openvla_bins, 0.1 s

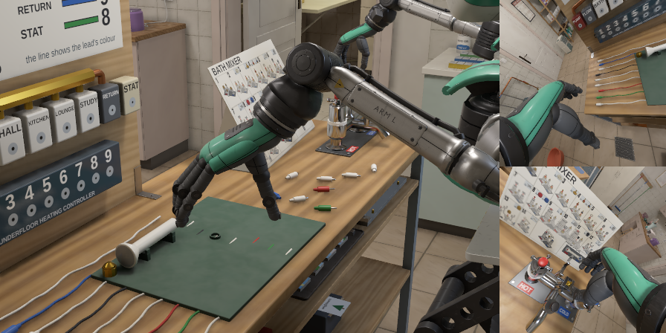R 285 -273 1897, 1 93 36, -92 -13 37, 43, tips 15 18 124, 21 76 126, 4 76 125, -13 76 121, -28 78 110. L -27 59 880, 0 93 37, 100 1 -1, 96, tips 15 12 123, 21 -106 124, 4 -106 125, -13 -107 122, -28 -104 102. Base. Camera 648, 0 -93 -36

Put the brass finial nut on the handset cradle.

128 121 125 128 128 128 115 128 128 128 128 128 128 128 128 128 128 128 128 128 128 128 128 128 128 128 128 128 255 128 128 128 128 128 128 128 128 128 128 128 128 128 128 128 128 128 128
